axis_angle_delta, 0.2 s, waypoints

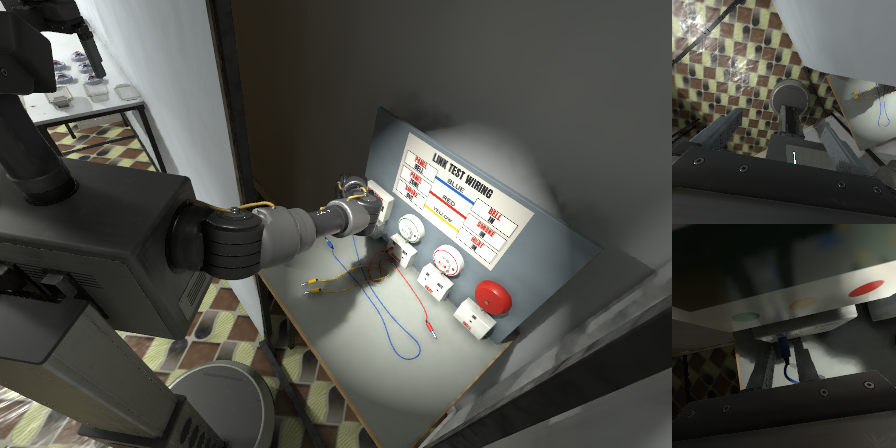R 657 -504 925, 36 -35 -87, -71 -71 0, 27. L 356 168 1539, 0 0 -100, 0 -100 0, 110. Base. Camera -262 -444 1842, 69 3 -72, 13 -99 9

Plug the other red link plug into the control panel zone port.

right position: -0.3 0.2 0.6
left position: 0.0 0.0 0.0
base: 0.0 0.0 0.0
